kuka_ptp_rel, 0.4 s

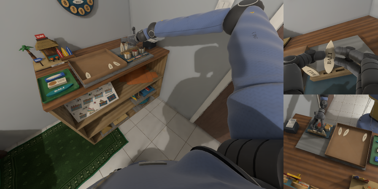R joints 108 37 -117 89 -14 -14 -139, 1110 -102 120, 81 44 -40, 34 -89 -30, 20, tips 0 -24 159, 15 17 160, -15 19 161. Torso joints 462. Base. Camera 134 -23 456, 65 -15 -74, -23 -97 0

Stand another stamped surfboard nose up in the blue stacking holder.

PTP_REL {A1 -0.22, A2 -0.13, A3 0.00, A4 -0.26, A5 0.15, A6 0.04, A7 -0.10}
GRIP(5.0)
